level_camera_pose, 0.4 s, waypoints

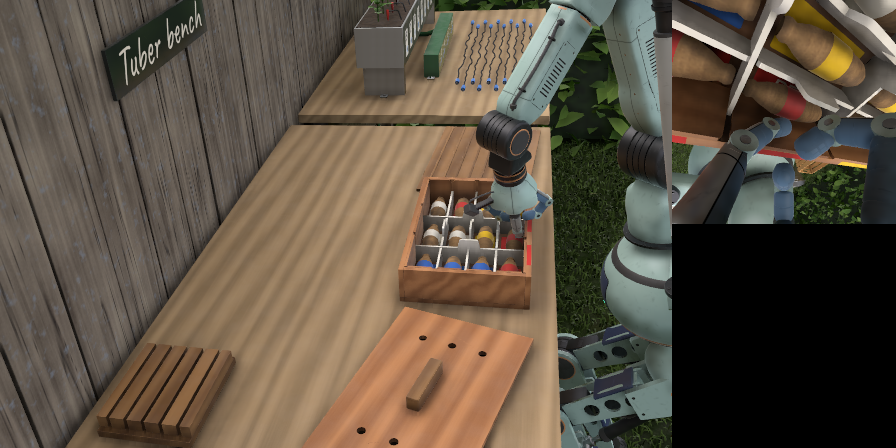R 299 785 1265, 20 95 24, 19 -28 94, 9, tips 0 0 147, 17 9 109, -16 9 108. Base. Camera 846, -4 50 86, 100 9 0
R575696566520595524519472594009t500500500i500500500m500500500 B500500500

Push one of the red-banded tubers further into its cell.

R575697566519595523521473594010
